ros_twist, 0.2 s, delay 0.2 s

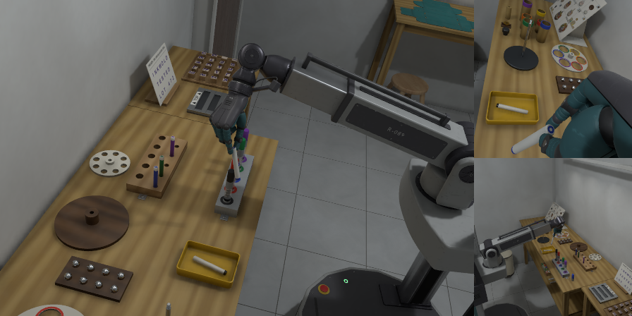R 649 19 275, -23 14 -96, 65 76 -5, 0, tips 15 41 121, 16 62 122, 7 32 71, -8 28 64, -17 31 57. Camera 711 992 1021, -6 -78 -62, -99 -3 13

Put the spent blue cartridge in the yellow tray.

twist: {linear: {x: 0.044, y: 0.236, z: -0.011}, angular: {x: 0.27, y: 0.33, z: 0.35}}
gripper: {position: 0.000}
thumb: {thumb_x: 0.000, thumb_y: 0.000, thumb_z: 0.000}
index: {index_x: 0.000, index_y: 0.000, index_z: 0.000}
middle: {middle_x: 0.000, middle_y: 0.000, middle_z: 0.000}
ring: {ring_x: 0.000, ring_y: 0.000, ring_z: 0.000}
little: {little_x: 0.000, little_y: 0.000, little_z: 0.000}
